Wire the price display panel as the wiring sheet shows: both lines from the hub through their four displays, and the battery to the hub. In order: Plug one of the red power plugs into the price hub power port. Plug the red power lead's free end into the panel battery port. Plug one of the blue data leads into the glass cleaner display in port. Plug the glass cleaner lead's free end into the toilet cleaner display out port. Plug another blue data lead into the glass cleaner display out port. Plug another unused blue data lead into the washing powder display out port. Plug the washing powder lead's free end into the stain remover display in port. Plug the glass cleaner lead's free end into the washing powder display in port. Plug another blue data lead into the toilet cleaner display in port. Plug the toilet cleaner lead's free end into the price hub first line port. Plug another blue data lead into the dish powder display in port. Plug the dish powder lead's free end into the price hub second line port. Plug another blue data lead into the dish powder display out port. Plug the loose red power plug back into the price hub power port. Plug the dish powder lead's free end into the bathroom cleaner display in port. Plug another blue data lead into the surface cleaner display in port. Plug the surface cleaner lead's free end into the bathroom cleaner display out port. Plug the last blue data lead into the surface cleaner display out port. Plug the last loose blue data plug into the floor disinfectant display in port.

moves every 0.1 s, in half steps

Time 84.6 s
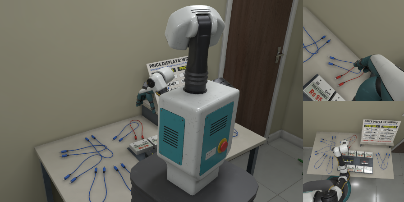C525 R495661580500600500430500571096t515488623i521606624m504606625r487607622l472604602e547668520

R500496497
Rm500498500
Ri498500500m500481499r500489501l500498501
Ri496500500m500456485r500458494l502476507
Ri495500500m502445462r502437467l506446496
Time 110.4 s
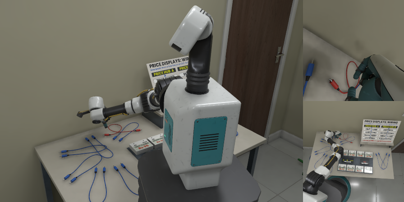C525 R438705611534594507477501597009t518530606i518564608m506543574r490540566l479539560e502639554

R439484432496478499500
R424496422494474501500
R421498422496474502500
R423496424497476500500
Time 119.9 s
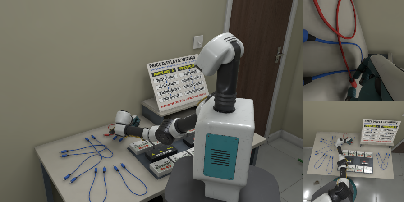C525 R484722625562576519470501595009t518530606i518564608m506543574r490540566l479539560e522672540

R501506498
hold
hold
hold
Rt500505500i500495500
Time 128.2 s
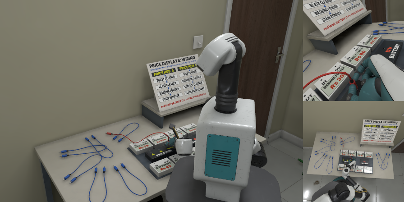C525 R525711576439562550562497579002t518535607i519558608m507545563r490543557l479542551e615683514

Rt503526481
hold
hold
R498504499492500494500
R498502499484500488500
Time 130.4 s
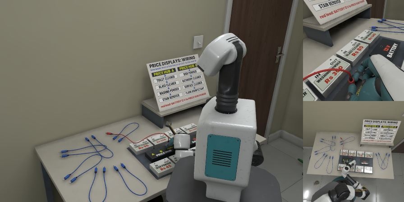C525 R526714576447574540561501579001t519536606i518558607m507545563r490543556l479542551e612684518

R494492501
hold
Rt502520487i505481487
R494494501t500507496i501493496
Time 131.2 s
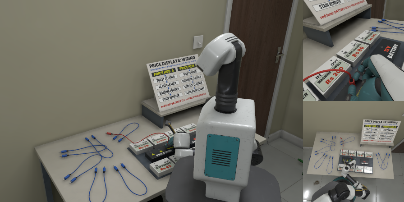C525 R525713576447574540561501579005t519533606i518560608m507545563r490543556l479542551e612684519

Rt499496500i499504500m500498507r500497504l501498505
Rt499499500m500498507r500498507l500499504
R500496497m500500506l500499503
R503488492m500500504r500500504l500500502
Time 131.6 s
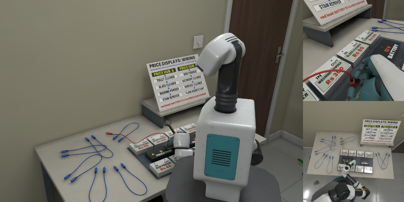C525 R525713576447574540561501579009t518530606i518564608m507543571r490540563l478540556e612684519

R509480489m500501503
R517468485r500500502l500500502
R522462482
R514472486l500500502
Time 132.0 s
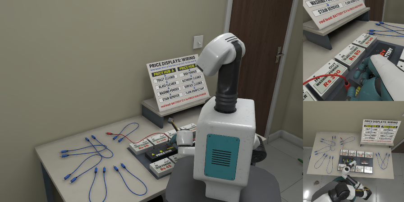C525 R528709574447574540561501579010t518530606i518564608m507544574r490540565l478540558e616680521

hold
Rl500499501
hold
Rl501499500
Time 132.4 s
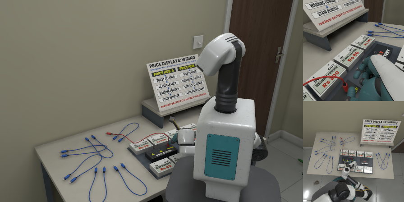C525 R530706573447574540561501579010t518530606i518564608m507544574r490540566l478539559e617679521

hold
hold
R494500498
hold
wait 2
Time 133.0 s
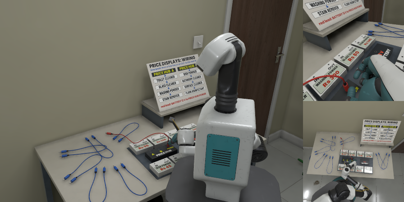C525 R529707573447575540561501579010t518530606i518564608m507544574r490540566l479539559e617680520

R485480509503500502500
R470462522509500505500
R452448541513500506500
R439444554518500504500
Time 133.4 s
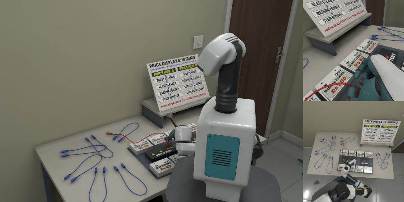C525 R526702576445572543561499579010t518530606i518564608m507544574r490540566l479539559e612680527

R435438563518502499500
R437438567518504496500
R441438571515506491500
R445438574511506486500
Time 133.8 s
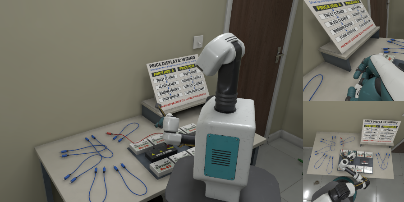C525 R512688593448566553563488577010t518530606i518564608m507544574r490540566l479539559e596683540

R445442576505506478500
R442448579498504473500
R441464571489500471500
R440482560481494472500
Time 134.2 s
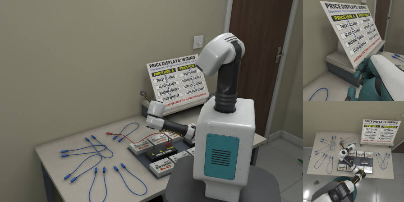C525 R502679607459573555562478575010t518530606i518564608m507544574r490540566l479539559e574682548

R433504544476486476500
R425520530476480481500
R414534522477476487500
R409544512479472494500
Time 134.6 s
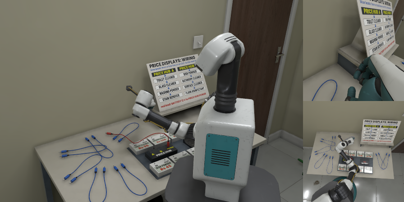C525 R486683616468588535548483586010t518530606i518564608m507544574r490540566l479539559e554682548

R405552504483472502500
R406556500488474506500
R408560494490478510500
R413562490493480512500
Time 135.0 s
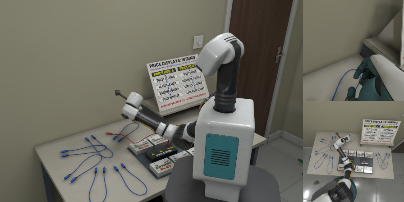C525 R468692617462590521534493594010t518530606i518564608m507544574r490540566l479539559e541681543

R423564488494484513500
R434566486497488513500
R451560487499492512500
R467548490498494509500
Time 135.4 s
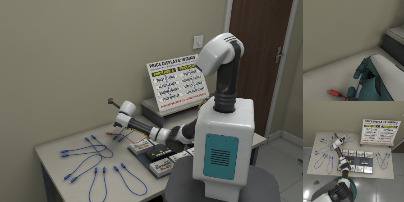C525 R451707615453587512524499597010t518530606i518564608m507544574r490540566l479539559e533681538

R483528492
hold
hold
hold
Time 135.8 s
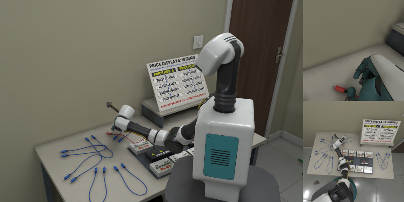C525 R449711615451586511523500597010t518530606i518564608m507544574r490540566l479539559e532682537

hold
hold
hold
R504494498
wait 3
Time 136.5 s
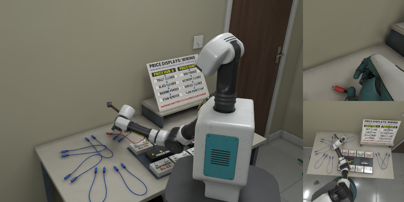C525 R449711615451586511523500597010t518530606i518564608m507544574r490540566l479539559e532682537

R490504497
R478512498
R473522499501502498500
R476526499
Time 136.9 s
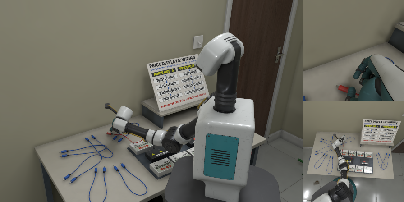C525 R446714615451587511523500597010t518530606i518564608m507544574r490540566l479539559e528680536

R483528499
R491528498
R497524498
R500518497
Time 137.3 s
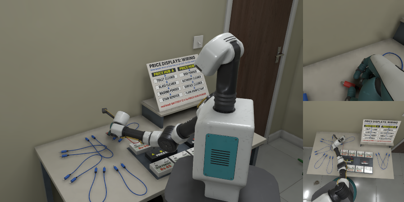C525 R443721615452587512523500597010t518530606i518564608m507544574r490540566l479539559e524678535

R501512498
R501510498
R501508498
R501506498
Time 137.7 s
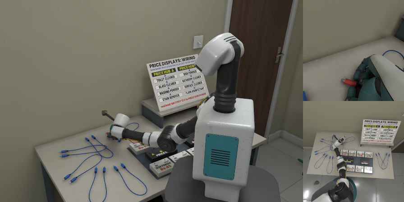C525 R443724615451587512523500597010t518530606i518564608m507544574r490540566l479539559e524678535

R502502497
Rt499500500
Rt499505500i500495500
hold
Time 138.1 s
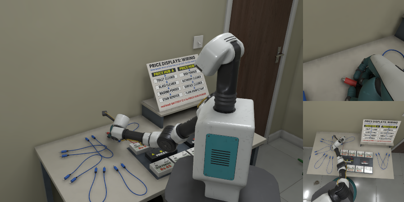C525 R443724615451587512523499597008t518531606i518563608m507544574r490540566l479539559e524678535

Ri501495500
Ri501495500
Ri501495500
Rt500500499i500497499
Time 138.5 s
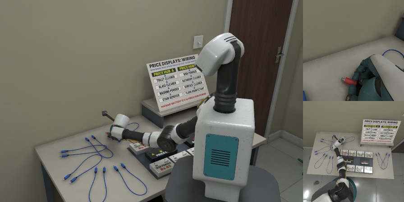C525 R443724615451587512523500597002t518534606i519558608m507544574r490540566l479539559e524678535

Rt500506497i501493496m500500498r500500498l500501498
Rt501511495i502489494m500500497r500500497l500500497
Rt501511495i502489494m500500497l501500497
R502490497t501511495m500500497r500500497l501500498
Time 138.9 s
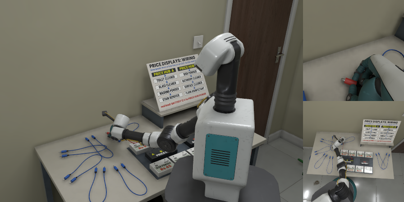C525 R443724615451587512523500597000t518535605i519556607m507544571r490540563l479539557e524678535

R502482497m500500497r500500497l501501498
R501468498t501510496i502491496m500500497l500500498
R501456498t500506497i501494497m500500497r500500497l500500498
R501444498t500505498i501495498m500500497l500500498
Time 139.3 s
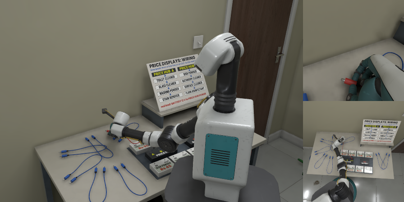C525 R443719615451587512523500597000t518535606i519556608m507544567r491540560l479539554e524678535

R501444498m500500497r500501497l500501498
R500460497m500500497
Ri501494497l500501499
Rm500501498r499501499l500501499
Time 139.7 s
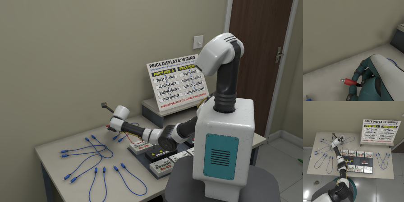C525 R443712615452587512523500597001t517535606i519557608m507544564r491541557l479540552e525678536

hold
hold
R508480499500494497500r500501499l500501499
R516466502498488493500
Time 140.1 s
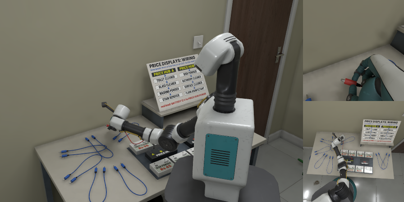C525 R443710615452587510521500598001t517535606i519557608m507545562r490542556l478542551e525678536

R523464506496480489500
R528474504494472488500
R527480501496466486500
R524482499497464488500
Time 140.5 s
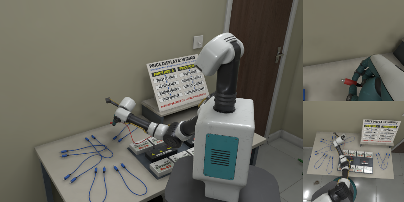C525 R449706616460591499500502600001t517535606i519557608m507545562r490542556l478542551e531678542

R522484495497464488500
R522486492499464489500
R519486489500464490500
R519486489500462490500
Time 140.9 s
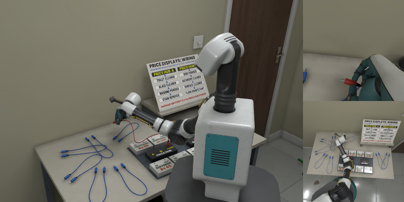C525 R453704614468594490478503597001t517535606i519557608m507545562r490542556l478542551e537677547

R517486488499462492500
R517484488501464493500
R517484485502464494500
R516484482502464494500
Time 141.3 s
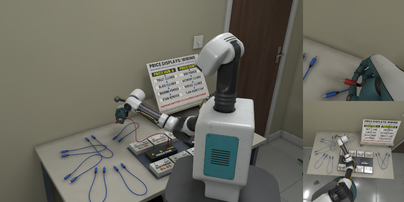C525 R457702611478596482450505587001t517535606i519557608m507545562r490542556l478542551e543675552

R516484482504464495500
R515484481505464494500
R515484481505464494500t501506497r500501500
R513482480505462497500t501505498
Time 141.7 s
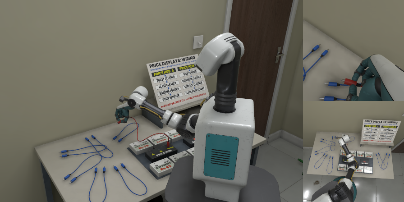C525 R460699608487597481430504571001t517535606i519557608m507545562r490543556l478542551e547673555

R515482478504462498500
R516484477504462498500
R514482476507464498500
R514482476507464498500
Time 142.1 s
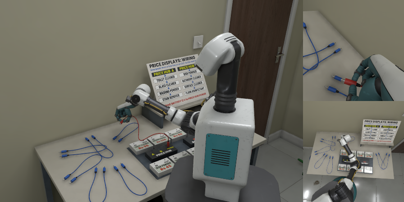C525 R463696604493598483413503550001t517535606i519556608m507545562r490543556l478542551e553671559

R514484476506464499500
R514484476506462499500
R514482473507462501500
R514482473507464501500
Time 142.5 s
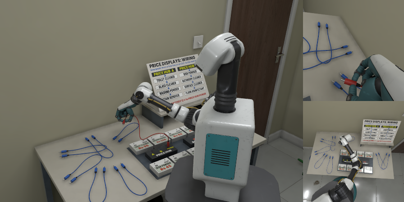C525 R466694599498599487403501525001t517534606i519556608m507545562r490543556l478542551e557668562

R515482471507464501500
R515484471506462502500
R515484471506462502500
R514484470506464502500t501506497
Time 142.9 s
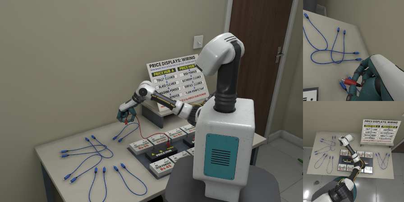C525 R469691593500600492400500498001t517535606i519556608m507545562r490543556l478542551e561665565

R515482468506464502500
R515482468506464502500
R516484467505462504500
R516484467505464504500
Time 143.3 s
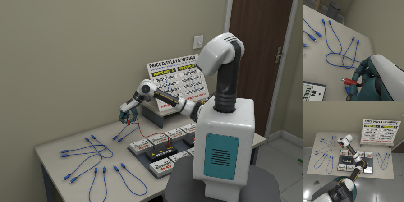C525 R472689587499600496404498471001t517535606i519556608m507545562r490543556l478542551e564662567

R518484468505464504500
R517484465506464505500
R517484465505462507500
R517484462503464505500
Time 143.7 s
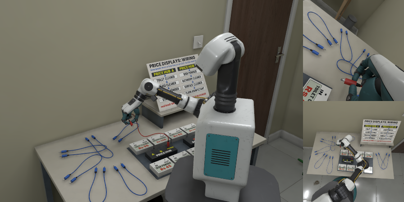C525 R475686581496600500415496447001t517535606i519556608m507545562r490543556l478542551e568658569

R518486464503464505500t501507497i501493496
R520486462503462505500t501505498i501495497
R520484462502462507500t501506497i501494497
R520484462502464507500
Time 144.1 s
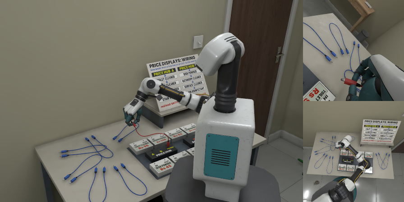C525 R479683573492600500432495427001t518535606i519556608m507545562r490543556l478542551e571655571

R520486462502464507500t501507497
R521486460502464507500t501505497
R521486460502466507500
R520486465501468506500
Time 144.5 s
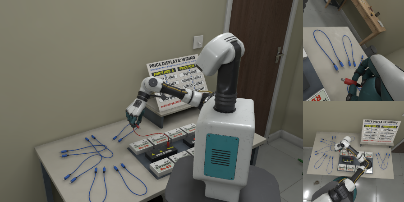C525 R483681566486599500453493412001t518535606i519556608m507545562r490543556l478542551e574651573

R516488470499474504500
R511490476499480504500
R508494486
R505496494499496502500
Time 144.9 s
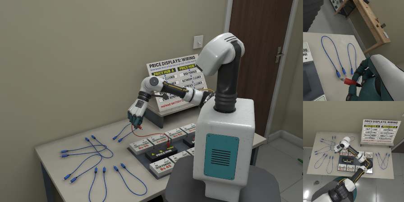C525 R485680562484599498464492407001t518535606i519556608m507545562r490543556l478542551e575649573

hold
hold
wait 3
R497498498
hold
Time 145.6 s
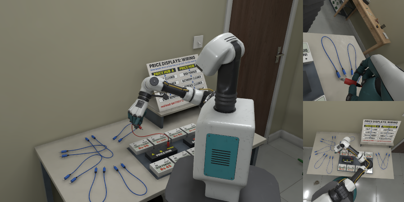C525 R485680562484599497465491407001t518535606i519556608m507545562r490543556l478542551e575649573

hold
R501496498501500498500
hold
Rt500505498
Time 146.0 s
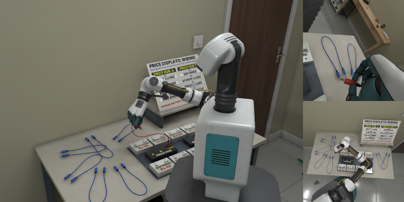C525 R485680562484599497464492407001t518535606i519556608m507545562r490543556l478542551e574649573

B499498498
B495492491
B490485482
B486478474
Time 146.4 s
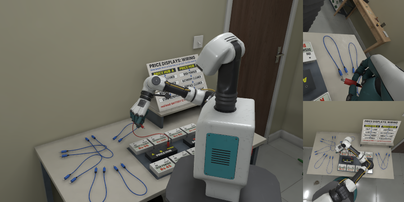C525 R490680566485599498462492408001t517534606i519556608m507545562r490543556l478542551e580649575

B482472468
B480470466
B480470465
B482473468
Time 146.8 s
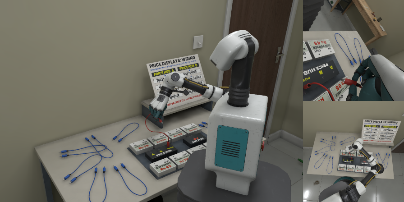C525 R514680582484599499453491412001t517534606i519556608m507545562r490543556l478542551e604649582

B486478474
B491485483
B496493492
B497495494
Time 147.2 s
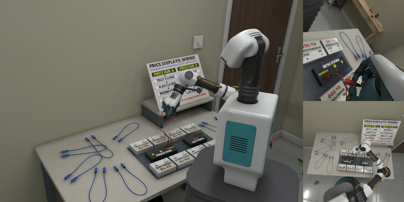C525 R528680589484599500448491415001t517534606i519556608m507545562r490543556l478542551e617650584

B495489488
B492480480
B489474473
B486469468
